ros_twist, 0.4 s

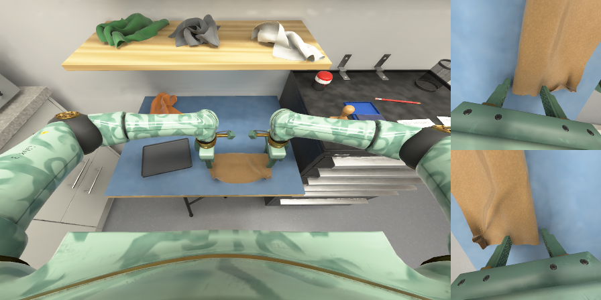R 429 -177 837, 0 0 -100, 100 0 0, 62. L 426 63 837, 0 0 -100, -100 0 0, 61. Base. Head 0 58. Camera 128 0 1381, 53 0 -85, 0 -100 0

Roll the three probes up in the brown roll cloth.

right_twist: {linear: {x: 0.001, y: 0.000, z: -0.004}, angular: {x: 0.00, y: 0.01, z: 0.00}}
right_gripper: {position: 0.062}
left_twist: {linear: {x: -0.001, y: 0.000, z: -0.004}, angular: {x: 0.00, y: 0.00, z: 0.00}}
left_gripper: {position: 0.061}
cmd_vel: {linear: {x: 0.000, y: 0.000}, angular: {z: 0.000}}
head: {pan: 0.00, tilt: 0.00}
